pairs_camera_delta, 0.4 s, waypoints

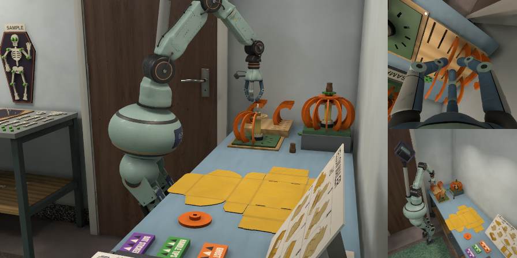R 298 -153 2157, 1 98 21, 31 -20 93, 21, tips 0 -18 146, 16 10 147, -16 9 146. Base. Camera 1307, -1 -97 -24

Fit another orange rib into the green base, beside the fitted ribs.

position x=+0 y=+29 z=+7 rotation rx=+0.4 ry=+0.4 rz=+0.4 grip=+1 index index_x=+0 index_y=+0 index_z=-1 middle middle_x=+0 middle_y=+0 middle_z=-1 | base forward=+0 left=+0 turn_left=+0.0
